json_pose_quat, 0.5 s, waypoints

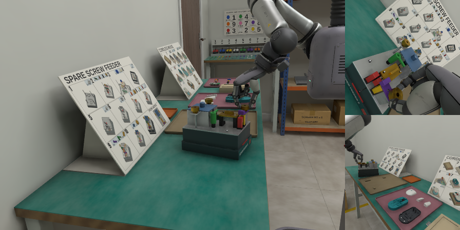R 323 179 133, 0 0 -100, 100 -2 0, 8, tips 12 25 104, 14 54 105, 5 38 53, -8 37 46. Base. Camera 299 1001 369, 27 -91 -30, -96 -27 -6
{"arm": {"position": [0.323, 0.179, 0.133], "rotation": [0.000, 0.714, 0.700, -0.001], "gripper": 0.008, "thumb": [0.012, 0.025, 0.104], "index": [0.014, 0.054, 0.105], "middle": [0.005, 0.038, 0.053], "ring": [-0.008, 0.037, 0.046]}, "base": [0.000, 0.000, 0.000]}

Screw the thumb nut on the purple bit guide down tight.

{"arm": {"position": [0.323, 0.178, 0.134], "rotation": [0.000, 0.726, 0.687, -0.001], "gripper": 0.000, "thumb": [0.016, 0.034, 0.101], "index": [0.015, 0.045, 0.102], "middle": [0.005, 0.037, 0.053]}}
